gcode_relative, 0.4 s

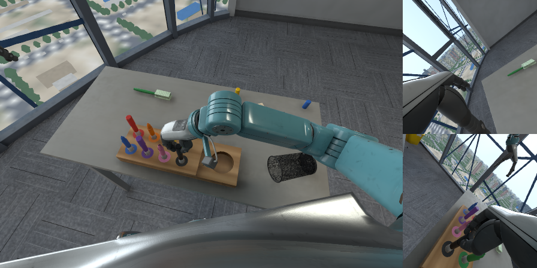R 364 13 146, 1 3 -100, 48 88 3, 13, tips 15 32 124, 21 60 125, 4 62 125. L 559 410 308, 14 -3 -99, -98 17 -14, 96, tips 15 12 123, 21 -106 124, 4 -106 125. Base. Head -10 60. Camera 127 -12 616, 50 -9 -86, -18 -98 0

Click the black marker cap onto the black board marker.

T1 G91 G1 X0.1 Y0.1 Z-1.6 A0.0 B0.0 C0.0 S17.7
T1 M100 (thumb) 0.6 -6.0 1.1
T1 M100 (index) 0.1 3.4 0.2
T1 M100 (middle) -0.1 3.6 0.4
